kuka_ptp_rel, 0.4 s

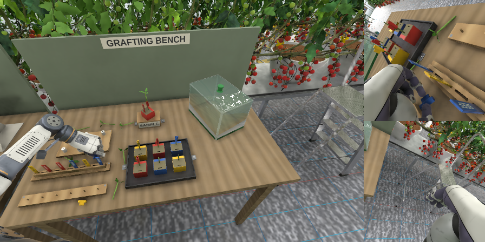R joints 51 116 -38 111 108 -62 5, 393 -517 411, 0 0 -100, 100 0 0, 96, tips 15 -12 123, 21 106 124, 4 106 125, -13 107 122, -28 104 102. L joints 6 57 -4 72 97 -82 -107, 441 492 25, 18 1 -98, -7 100 -1, 6, tips 18 -31 107, 19 -60 108, 7 -44 66, -10 -42 59, -22 -41 54. Torso joints 771. Base. Head 15 45. Camera 129 21 665, 68 18 -71, 26 -97 0

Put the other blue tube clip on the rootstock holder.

L: PTP_REL {A1 0.06, A2 0.15, A3 0.12, A4 0.19, A5 0.06, A6 -0.18, A7 0.24}
L: GRIP(3.2)
